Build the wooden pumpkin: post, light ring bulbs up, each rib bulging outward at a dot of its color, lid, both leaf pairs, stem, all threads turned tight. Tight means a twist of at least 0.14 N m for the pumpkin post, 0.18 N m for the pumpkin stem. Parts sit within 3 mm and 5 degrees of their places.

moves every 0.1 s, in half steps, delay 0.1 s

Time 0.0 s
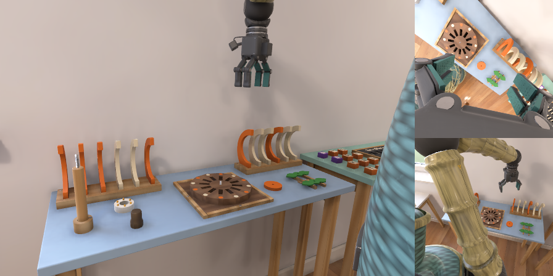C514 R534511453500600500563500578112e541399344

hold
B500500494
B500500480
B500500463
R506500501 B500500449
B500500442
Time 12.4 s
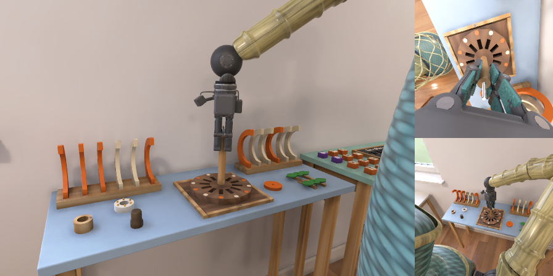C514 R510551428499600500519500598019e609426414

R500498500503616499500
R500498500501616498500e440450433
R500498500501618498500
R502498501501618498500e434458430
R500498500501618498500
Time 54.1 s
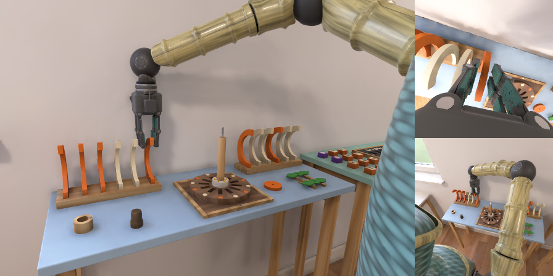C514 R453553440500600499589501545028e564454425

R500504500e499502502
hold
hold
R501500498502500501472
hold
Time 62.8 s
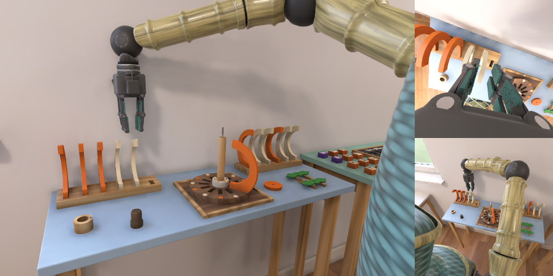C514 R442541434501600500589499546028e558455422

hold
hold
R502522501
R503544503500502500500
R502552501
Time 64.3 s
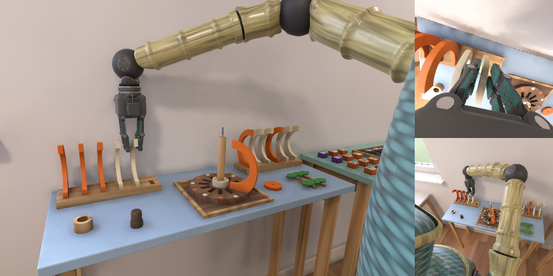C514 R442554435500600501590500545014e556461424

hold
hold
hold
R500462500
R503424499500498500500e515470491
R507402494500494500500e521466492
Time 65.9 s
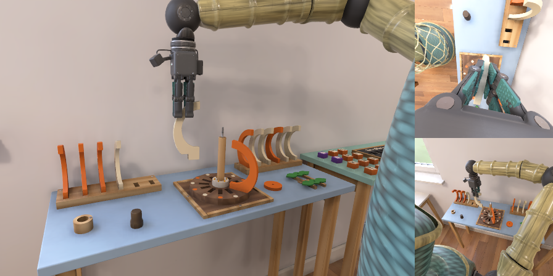C514 R484526416499600501465499594011e599453433

R575580471498404499500e560564532
R548582484498434499500e535556526
R522572494498466499500e513540516
R507540499499486497500e501520509
R501512498
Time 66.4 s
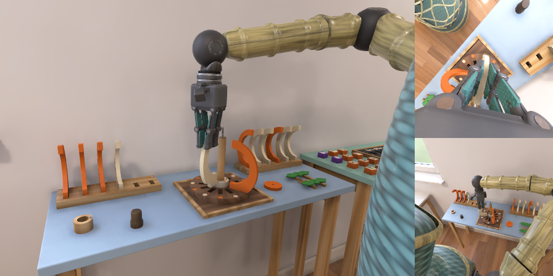C514 R498546411499600500417499556011e613467441

hold
hold
hold
R497502501
R495506502
R497510501
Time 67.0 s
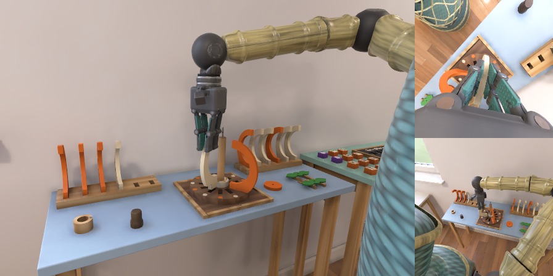C514 R498546411500600500417500555011e612467441

R500512500
R500510500
R500510500
R498510499
R498510499
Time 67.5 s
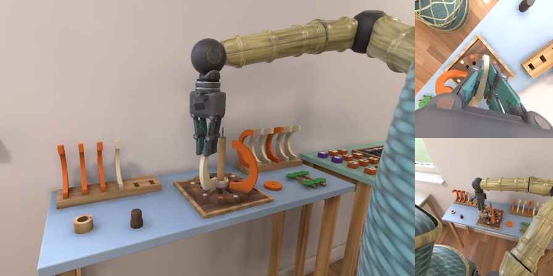C514 R498549411500600500417500555011e611468442

R500510500
R501510498
R501510498
R498508499
hold
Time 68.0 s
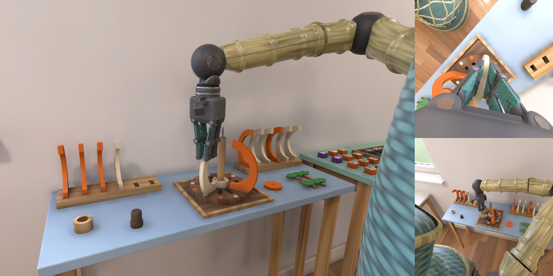C514 R498552411500600500417500555011e611469442

hold
hold
R500500500501500503510
R500500500502500501507e506506502
R500500500500500500500
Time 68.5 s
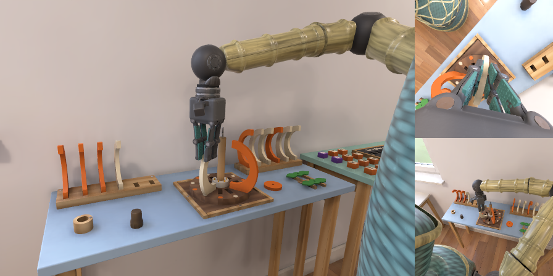C514 R498553411499600500417499555020e611470442

hold
R501482498
R501450498
R498420499e510468487
R498406499e511466485
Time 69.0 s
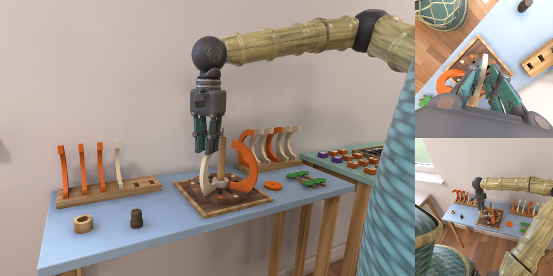C514 R498545411499600500417499555019e612468441

R486412503500510500500e498462484
R466428507501526498500e477460483
R439450515501550498500e445462481
R410468522501576498500e418462478
R395482527502592501509e403464474
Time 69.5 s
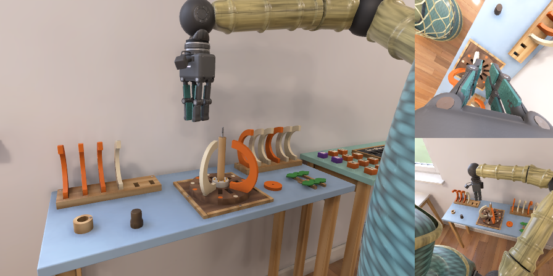C514 R488526414500600500436500577019e607458437

R392494530502596501500e398468469
R392502530502598501500e396476469
R392510530502598501500e392486467
R392522530502598501500e391494464
R393528531504598502500e392502462
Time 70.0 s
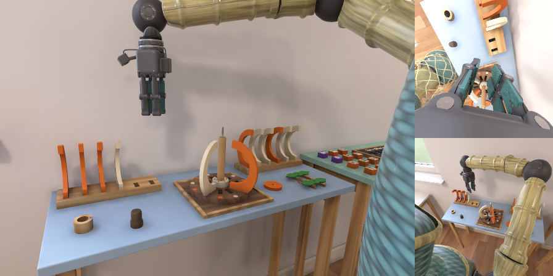C514 R458525422501600499523500597028e579450428

R397538528504596502500e394510463
R402550526502594501500e398522465
R421556521502576501500e417528471
R451558514504546502500e447530486
R479544508504522502500e476520496
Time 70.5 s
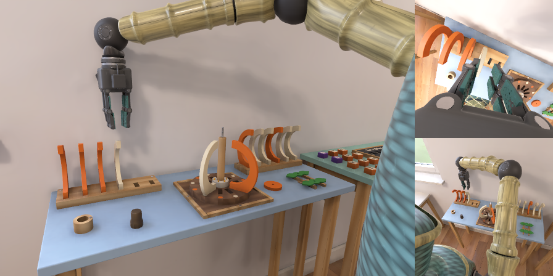C514 R433537429501600499586499551028e551455418

R494520504
hold
hold
hold
R502522501499500502500
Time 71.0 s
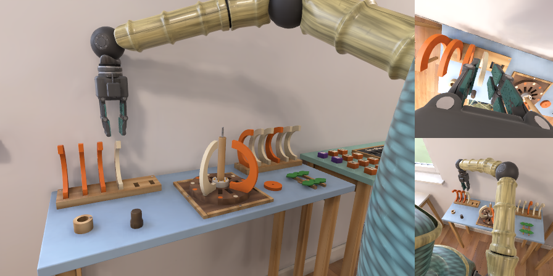C514 R431541429500600500589499545028e547457417

R502544501499502502500
R502552501
R500546500
R501532498e499516508
R500520500e501512507
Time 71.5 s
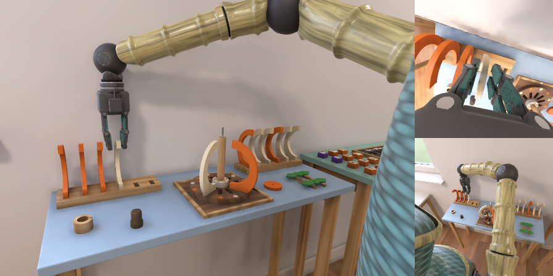C514 R432552429500600500589500545028e546461419

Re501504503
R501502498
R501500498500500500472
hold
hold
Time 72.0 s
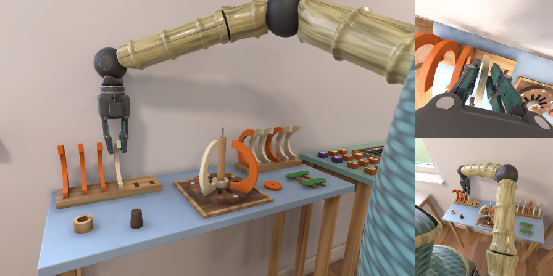C514 R432554430500600500589500545014e546462420

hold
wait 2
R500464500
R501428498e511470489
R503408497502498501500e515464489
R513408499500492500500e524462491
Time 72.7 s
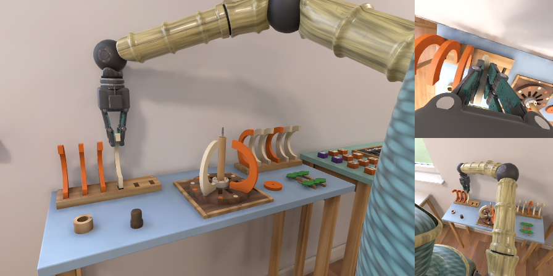C514 R432547430499600500589501545012e548459419

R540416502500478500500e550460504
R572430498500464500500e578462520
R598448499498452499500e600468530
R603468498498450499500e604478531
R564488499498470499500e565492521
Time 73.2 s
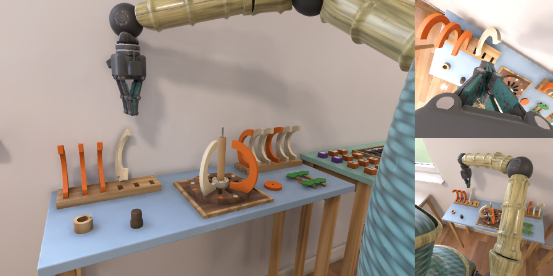C514 R447526429499600501575501566000e565448421

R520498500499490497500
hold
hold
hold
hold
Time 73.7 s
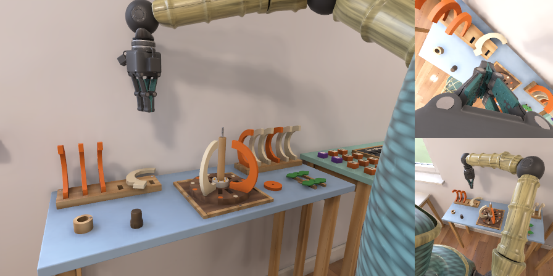C514 R454524429499600500565500576000e573447424

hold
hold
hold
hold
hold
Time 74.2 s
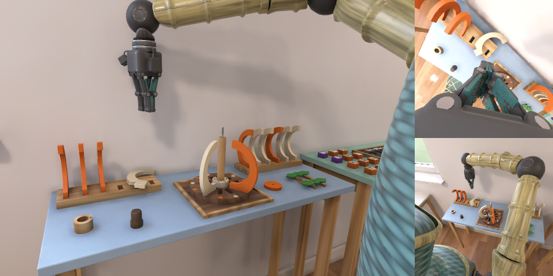C514 R455524429500600500565500576000e573447424

hold
hold
R494532493504486506500
R488570488508472512500e507526518
R484598487511456520500e517542531
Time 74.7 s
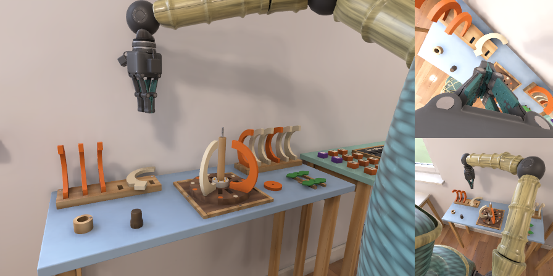C514 R454527429498600501562500579000e573448425

R482610486513442530540e528554540
R483614484512436533540e534570547
R482610486508440532540e533584549
R482592490502454525530
R487570494499470517500
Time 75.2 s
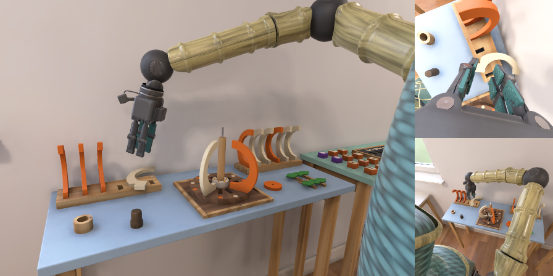C514 R449556425472596504515500599041e579465435

R494534499501486509500
R498510499
hold
hold
R501510498500500504500
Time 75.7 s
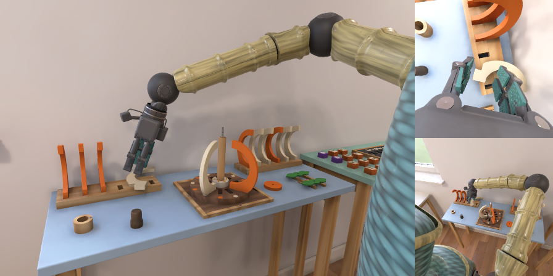C514 R448566424464593500501501600051e580472439

R503520497502498510500
R505524498503498512500e518514510
R505522498502500512500e518516510
R501524498e504514506
R496528498e492514503
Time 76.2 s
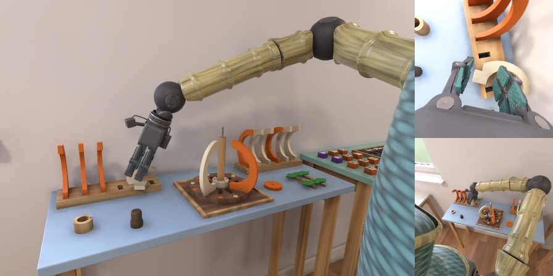C514 R448570424457590501501499600051e583475440

R494518499
hold
hold
hold
hold
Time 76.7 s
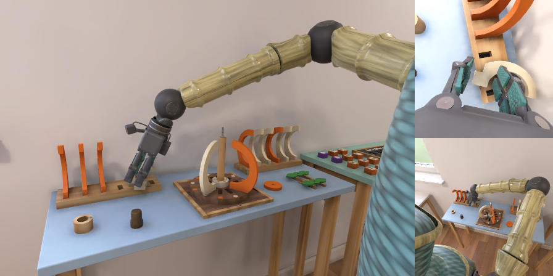C514 R448574424456590501501499600051e582476441

R500504500
R498508499
R498512499
R498512499
R498508499
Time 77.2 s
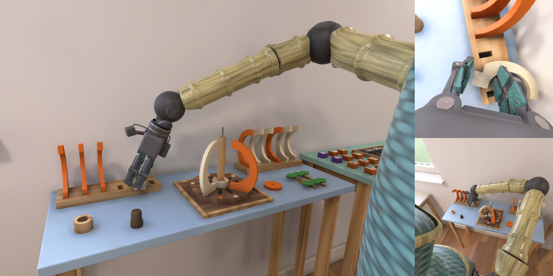C514 R448576424456590501501499600051e581477441

R498504499
hold
hold
R501500498502500501460
R500500500502500501460
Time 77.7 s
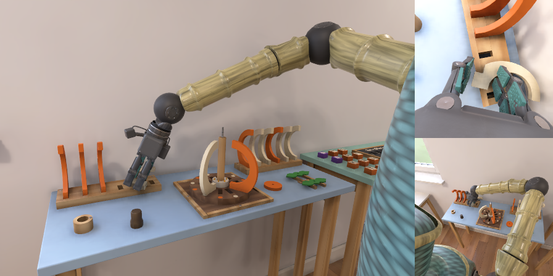C514 R447577424456590501501499600051e581477441

R500500500500500500460
R500500500500500500460
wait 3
R497500501500498500500
hold
hold
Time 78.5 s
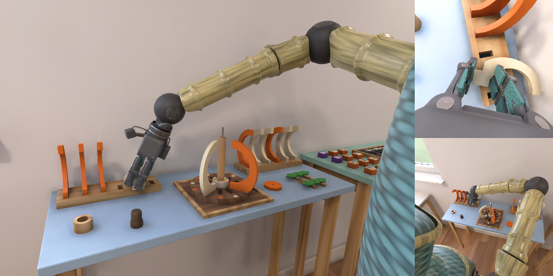C514 R447577424456590502501499600039e581477441

hold
R500500500500500500500
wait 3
R500500500500500500500
hold
hold
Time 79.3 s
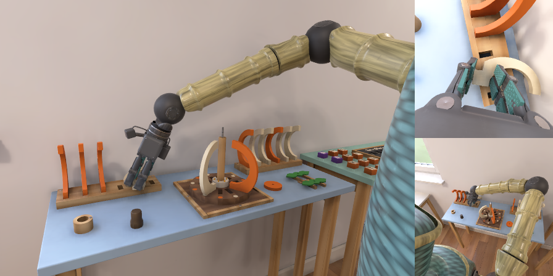C514 R448577423456590502502499600039e580477440

hold
R498500499500500500513
hold
hold
hold
R503498499500496500500
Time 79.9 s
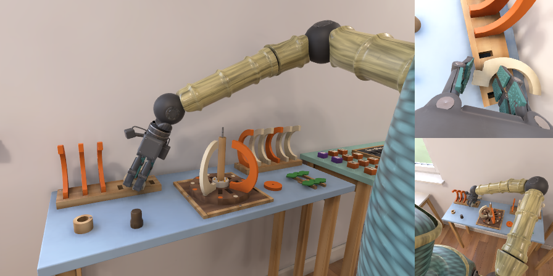C514 R447577423456590502502499600052e580477440

R510498498499490497500
R515498496497486497500
hold
hold
hold
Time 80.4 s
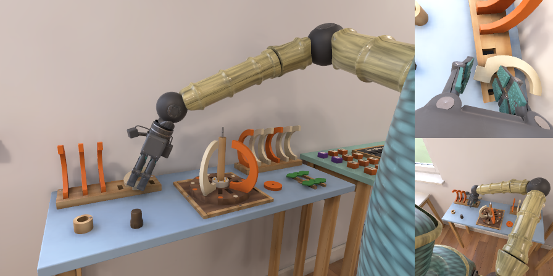C514 R450577423457590498495500600052e583478441

hold
R501500498500500500460
R501500498500500500460
R500500500500500500460
R500500500500500500464
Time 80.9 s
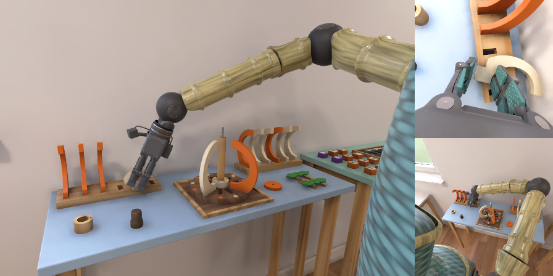C514 R449577423457590498495500600036e583478441

hold
hold
R505472489
R509444478500504500500e513464490
R508432460501518498500e504442480
R505440441501532498500e484424467
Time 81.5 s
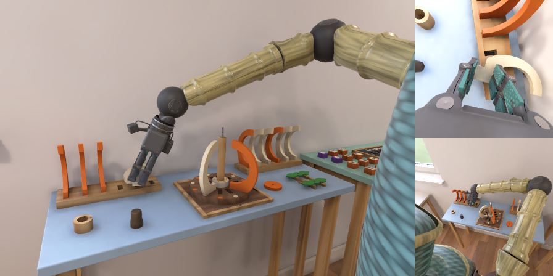C514 R451571421457590498496500600035e584474440

R498460428501540498500e462420457
R493480419501546498500e442428451
R490506417500546500500e427448451
R486526420500546500500e416466451
R488548432500546500500e411488458
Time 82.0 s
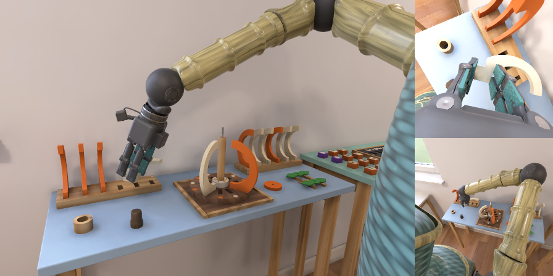C514 R450563401460591513533500594035e573455429

R491562446498544499500e415508466
R494562467498532499500e435520479
R497554486500516500500e459524493
R500530496
R501510498500502500500
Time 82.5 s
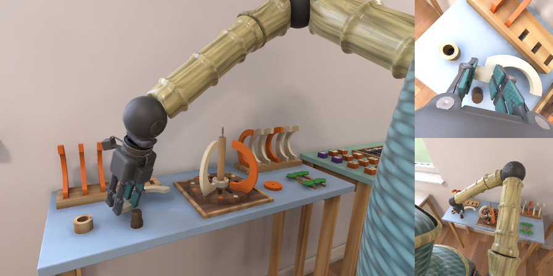C514 R448578388467591525562501579035e554457421

hold
hold
hold
R500504500
R500508500502502501500
R500512500
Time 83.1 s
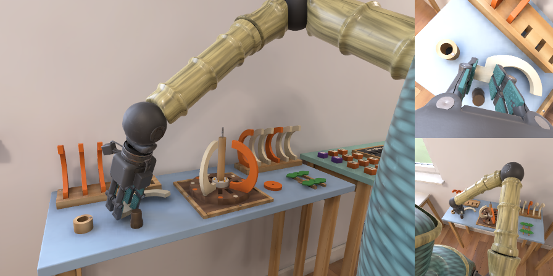C514 R448579388467591525562501578035e552458421

R500510500
R500510500
R500510500
R500510500
R500500500
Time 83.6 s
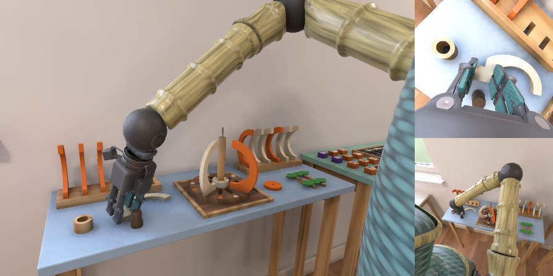C514 R448582388467591526563501578035e551459421

hold
hold
hold
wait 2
R500500500500500500517
hold
